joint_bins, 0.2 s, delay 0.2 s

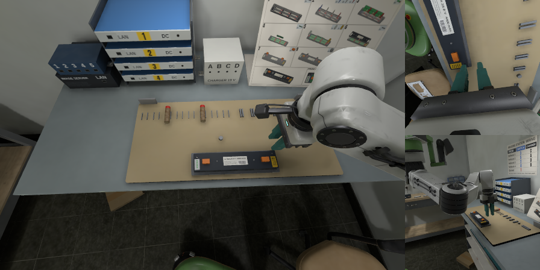R joints 50 72 -94 135 75 -100 153, 720 66 80, 0 0 -100, 94 35 0, 24. Torso joints 433. Base. Head 18 65. Camera 500 214 472, 40 13 -91, 31 -95 0

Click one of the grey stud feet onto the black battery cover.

118 132 134 95 131 133 105 64 128 128 128 128 128 128
